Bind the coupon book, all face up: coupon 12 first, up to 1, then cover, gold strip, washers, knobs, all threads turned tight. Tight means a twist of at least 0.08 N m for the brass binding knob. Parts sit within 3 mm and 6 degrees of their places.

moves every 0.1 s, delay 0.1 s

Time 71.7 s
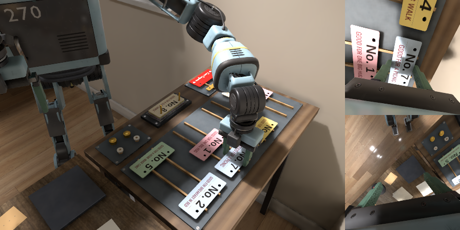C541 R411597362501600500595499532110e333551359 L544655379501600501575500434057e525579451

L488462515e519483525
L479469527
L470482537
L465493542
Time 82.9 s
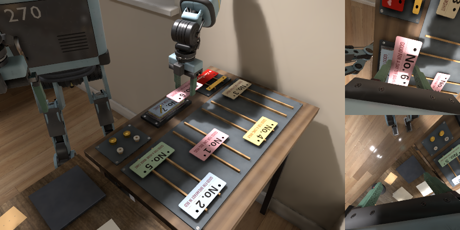C541 R411597362501600500595499532110e333551359 L503640444501600501575500434057e538551501

L469506496
L481508498
L492508499
L498506500
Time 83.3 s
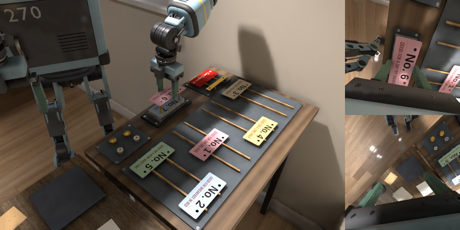C541 R411597362501600500595499532110e333551359 L492642442501600501575500434057e537560497

hold
hold
hold
L501501500
L501502500
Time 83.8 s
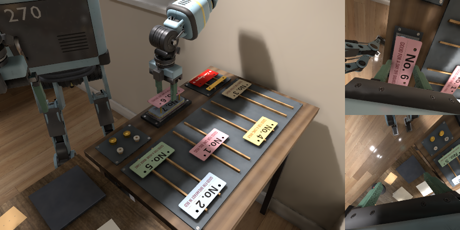C541 R411597362501600500595499532110e333551359 L492644442500600501575500434057e537561497

L500504500
L500505500
L500506500
L500506500
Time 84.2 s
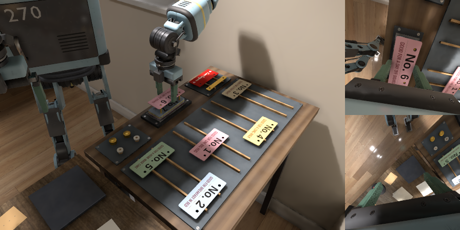C541 R411597362501600500595499532110e333551359 L492646442501600501575500434057e537562497

L500505500
L500505500
L500505500
L500505500
